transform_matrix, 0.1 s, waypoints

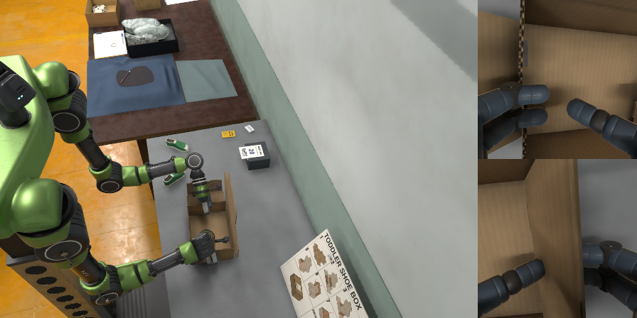R 471 -98 37, 17 -5 -98, -10 -99 3, 21, tips 0 -18 127, 12 20 129, -12 20 129. L 491 90 79, 15 -25 -96, -13 -96 24, 15, tips 0 17 129, 12 -15 130, -12 -15 130. Base. Camera 376 -738 1444, 18 61 -77, 97 -25 3
right matrix: 0.981 -0.101 0.167 0.471 -0.095 -0.994 -0.048 -0.098 0.171 0.031 -0.985 0.037; gripper: 0.021; thumb: 0.000 -0.018 0.127; index: 0.012 0.020 0.129; middle: -0.012 0.020 0.129
left matrix: 0.981 -0.127 0.147 0.491 -0.086 -0.963 -0.254 0.090 0.174 0.236 -0.956 0.079; gripper: 0.015; thumb: 0.000 0.017 0.129; index: 0.012 -0.015 0.130; middle: -0.012 -0.015 0.130
base: 0.000 0.000 0.000

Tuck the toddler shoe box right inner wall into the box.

right matrix: 0.981 -0.100 0.169 0.471 -0.094 -0.995 -0.044 -0.100 0.173 0.027 -0.985 0.019; gripper: 0.000; thumb: 0.000 -0.008 0.122; index: 0.012 0.010 0.126; middle: -0.012 0.009 0.125
left matrix: 0.981 -0.128 0.146 0.491 -0.087 -0.962 -0.258 0.090 0.174 0.241 -0.955 0.075; gripper: 0.018; index: 0.012 -0.018 0.132; middle: -0.012 -0.016 0.130
base: 0.000 -0.001 0.000
